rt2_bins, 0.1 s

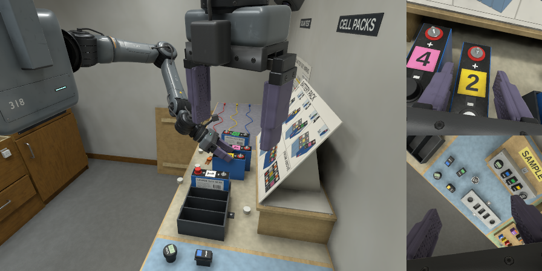R 604 -217 453, 2 6 -100, 85 -53 -1, 94. L 562 279 101, 82 1 -57, 1 -100 0, 55. Base. Camera 621 -468 563, -19 87 -45, 98 20 -2

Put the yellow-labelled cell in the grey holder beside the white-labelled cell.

0 128 128 128 128 128 128 0 128 128 128 128 128 128 165 128 128 128
